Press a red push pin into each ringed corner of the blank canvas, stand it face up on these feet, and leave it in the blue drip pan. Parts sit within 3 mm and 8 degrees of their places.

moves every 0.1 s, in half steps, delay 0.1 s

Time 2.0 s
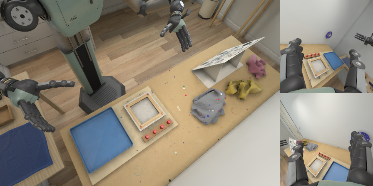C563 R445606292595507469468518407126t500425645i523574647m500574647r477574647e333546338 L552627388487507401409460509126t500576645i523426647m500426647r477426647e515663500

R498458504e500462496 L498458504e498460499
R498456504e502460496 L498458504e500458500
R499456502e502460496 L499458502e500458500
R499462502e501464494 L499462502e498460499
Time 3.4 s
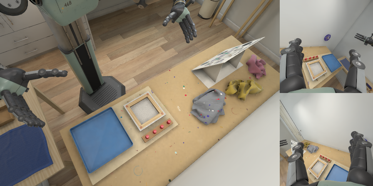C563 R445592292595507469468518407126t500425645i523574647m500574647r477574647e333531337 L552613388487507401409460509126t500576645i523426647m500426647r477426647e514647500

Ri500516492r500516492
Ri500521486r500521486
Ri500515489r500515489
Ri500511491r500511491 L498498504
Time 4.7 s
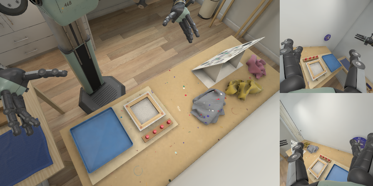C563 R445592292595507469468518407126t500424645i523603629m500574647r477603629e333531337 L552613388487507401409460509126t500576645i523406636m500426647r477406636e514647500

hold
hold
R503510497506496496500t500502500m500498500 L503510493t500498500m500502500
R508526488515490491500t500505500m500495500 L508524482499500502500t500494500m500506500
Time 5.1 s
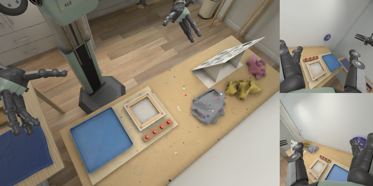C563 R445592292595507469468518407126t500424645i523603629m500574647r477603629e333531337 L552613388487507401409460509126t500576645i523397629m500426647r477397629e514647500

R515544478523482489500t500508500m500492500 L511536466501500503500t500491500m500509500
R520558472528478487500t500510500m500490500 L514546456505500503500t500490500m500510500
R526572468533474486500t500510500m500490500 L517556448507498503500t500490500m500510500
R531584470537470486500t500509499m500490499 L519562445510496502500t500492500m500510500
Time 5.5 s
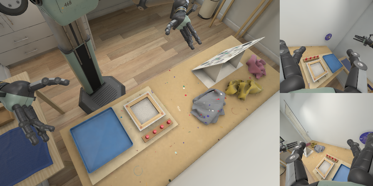C563 R449601288598503482482535408114t500433645i523603629m500565647r477603629e332544326 L555621381487509401410458509113t500567645i523397629m500436647r477397629e515648496

R540594476537466491500t500507499m500490499 L517564444514494502500t500493500m500510500
R546600482532466497500t500506500m500489500 L514560445518492499500t500494500m500511500
R551602490526468505500t500506500m500489500 L513560444521488498500t500494499m500511500
R556604502519470511500t500507500m500489500 L512560441525488498500t500493499m500511500
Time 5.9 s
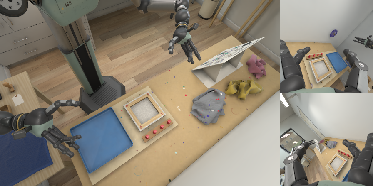C563 R458622282600497507507559419092t500442645i523603629m500552646r477603629e335575313 L559635368490518402410457501092t500558646i523397629m500448647r477397629e517648488

R559598516508476521500t500508500m500489500 L509560442528486496500t500492499m500511500
R558594527497482530500t500509500m500489500 L507558442531486495500t500492500m500512500
R557588539487488538500t500509500m500488500 L504558444534486494500t500491500m500512500
R555586547482494544500t500509500m500488500 L502558444535484492500t500491500m500512500
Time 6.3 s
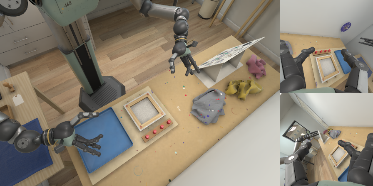C563 R471645285596510526513566426071t500450645i523603629m500538647r477603629e344598309 L561650354500538408410461484070t500550645i523397629m500462647r477397629e520648477

R544570547479498541500t500509500m500488500e538502480 L498552451532486493500t500491500m500512500
R533556544479502536500t500509500m500490500e537486477 L497544459528488493500t500491500m500506500
R529548542477506536500t500509500m500495500e537482477 L498544462528490493500t500490500m500506500
R533554548473510538500t500510500m500497500e545496479 L495554454531490490500t500489500
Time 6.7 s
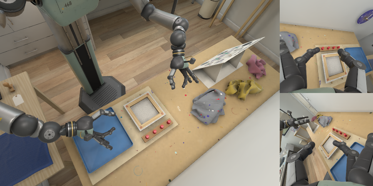C563 R481662294588540524497557418047t500460645i523603629m500524647r477603629e351600305 L562662343511559420410472467047t500540645i523397629m500475647r477397629e523645465

R534556551471512539500t500511500e555514481 L495564449532490488500t500488500
R531558552470516541500t500512499e567526483 L495570449528492487500t500488500
R529558551468518540500t500506498i500499501m500490497r500499501 L494572451526494486500t500494498i500501501m500511496r500501501
R528558550469520539500t500501500i500500501m500499500r500500501 L492572455523496484500t500499500i500501500m500501500r500501500
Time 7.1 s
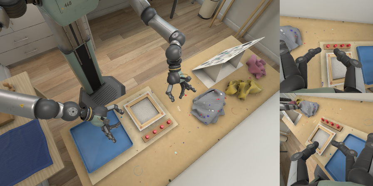C563 R488675304573568506475534409033t500471645i523603629m500522647r477603629e363602301 L561676331522574436411488456032t500528645i523397629m500478647r477397629e523642450

R524560548470524537500t500502500 L493574457516500483500t500498500
R522562548468528536500t500505499i500499501m500495499r500499501 L492578459509502484500t500493498m500506498
R519564544468528531500t500516495i500497503m500478491r500497503 L494576464505504485500t500498500i500496496m500497500r500496496e488486455
R518562541470528528500t500501501i500501499m500503501r500501499 L495572469500508485500t500499501i500496496m500497501r500496496e486488458
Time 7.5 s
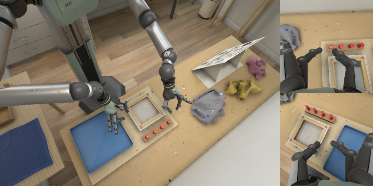C563 R493689313551583478454504411026t500475645i523602630m500518646r477602630e387612300 L560693321531579447411505455024t500524644i523402633m500482646r477402633e520639438

R514556533474528523500t500499502m500510503 L496560474497508488500t500501501e482492463
R508544526482524516500 L495548482495508491500
R502532519487516509500t500498501 L496530489494506493500m500499500
R498516510493508506500 L497512497
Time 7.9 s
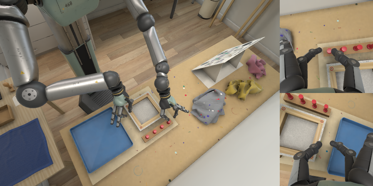C563 R496702320530584454440479423023t500478645i523602630m500519646r477602630e413625310 L559708315535576445409513460025t500523645i523402633m500480647r477402633e517637430

Li500496496r500496496
hold
hold
L498498504i500494494r500494494
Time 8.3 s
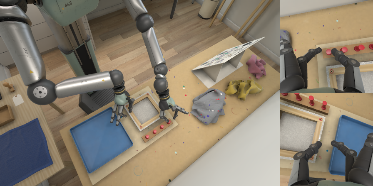C563 R496704321527583451438476425025t500478645i523603629m500521647r477603629e417627314 L559709314535575444409514461026t500523645i523402633m500479647r477402633e516637430

hold
Li500496496r500496496
Li500496496r500496496
R498496504 L497496505
Li500496496r500496496
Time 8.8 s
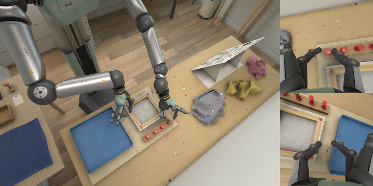C563 R496704321527583451438476425025t500478645i523603629m500521647r477603629e417627314 L559710314535575444409514461026t500523645i523402633m500479647r477402633e516638430

R498496504
hold
hold
R506520505 L494514499i500496496r500496496
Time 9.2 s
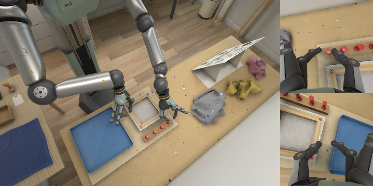C563 R496704321527583451438476425025t500478645i523603629m500521647r477603629e417627314 L559709314535575444409514461026t500523645i523402633m500479647r477402633e516638430

R513542506 L493530497
R510546502 L495536497501500498500
R505540503 L498532499t500498500i500495496m500502500r500495496
R501522503 L499526502t500495500m500505500
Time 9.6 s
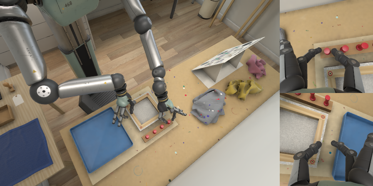C563 R498712321526583451438475426025t500478645i523603629m500521647r477603629e418628315 L558716313536575444409514461026t500523645i523402633m500479647r477402633e513638427

L498520504m500505500
R498498504 L497510505t500495500m500505500
Lt500495500m500505500
Lt500495500m500505500
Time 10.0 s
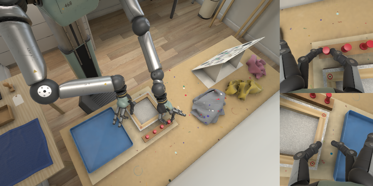C563 R498714321527583451438476425025t500478645i523603629m500521647r477603629e418628315 L558720313536575444409514461015t500518645i523399630m500485647r477399630e510637423

Lt500495500m500505500
L498498504t500494498m500510496
Lt500482491i500502502m500529484r500502502
Lt500473484i500506505m500540472r500506505
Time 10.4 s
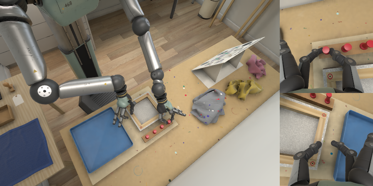C563 R498714321527583451438476425025t500478645i523603629m500521647r477603629e418628315 L558720313536575444409514461009t500515645i523398630m500488647r477398630e510637423

Lt500476487i500508506m500536477r500508506
L498494504t500477488i500507506m500535478r500507506
R499500502 L498478504i500507505r500507505
R498504504 L497462507i500507504r500507504
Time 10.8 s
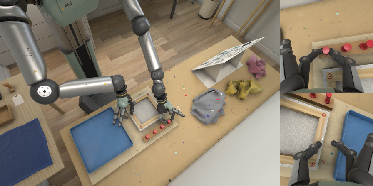C563 R498714321527583451438476425025t500478645i523603629m500521647r477603629e418628315 L558720313536575444409514461007t500513644i523407637m500488646r477407637e510637423

R498506504 L487454518i500506504r500506504e528510544
R498504504 L474454537i500506504r500506504e532518563
L459468560i500506503r500506503
L447482577i500503502r500503502
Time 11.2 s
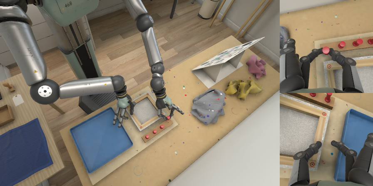C563 R498716321527583451438476425025t500478645i523603629m500521647r477603629e418628315 L554710318536575444409515461007t500513644i523414642m500488646r477414642e516640434

L439492584499502502500
R499498502 L439496584i500502501r500502501e505524590
L440504582i500500499r500500499e505514584
L442506579e502512578
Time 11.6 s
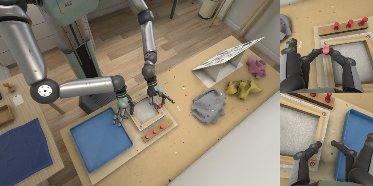C563 R498716322527583451438476425025t500478645i523603629m500521647r477603629e418628315 L541709337535575444409514461007t500513644i523418644m500488646r477418644e518648456

L447508572i500502500r500502500e499508568
L456506561i500505502r500505502
L468504545
L478504529501502498500
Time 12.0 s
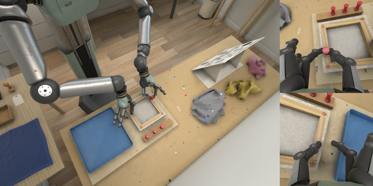C563 R498716322527583451438476425025t500478645i523603629m500521647r477603629e419628315 L531711351535575443409514462007t500513644i523420644m500488646r477420644e518650472

L485502517
L491502511500500500500
hold
hold
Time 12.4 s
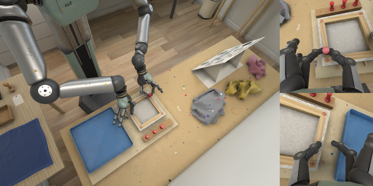C563 R498716321527583451438476425025t500478645i523603629m500521647r477603629e419628315 L528712355535575444409514462007t500513644i523422645m500488646r477422645e518650476

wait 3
L498498499
hold
L500498500
hold
hold
L492500516
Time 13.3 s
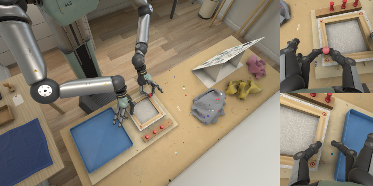C563 R498716322527583451438476425025t500478645i523603629m500521647r477603629e419628315 L528711355535575443409514462007t500513644i523422645m500488646r477422645e518650476

L487504529499500502500
L485508533
L488508525
L494508513e505496504
